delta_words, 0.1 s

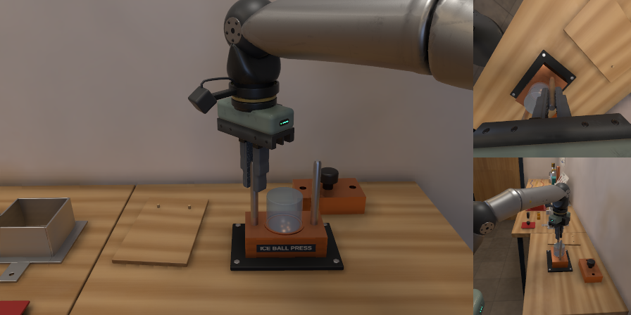R 20 286 559, 0 100 0, -68 0 73, 11. Base. Camera 409, -1 40 91, 100 2 0

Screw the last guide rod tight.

R left 1 cw 27 close 11 B500500500
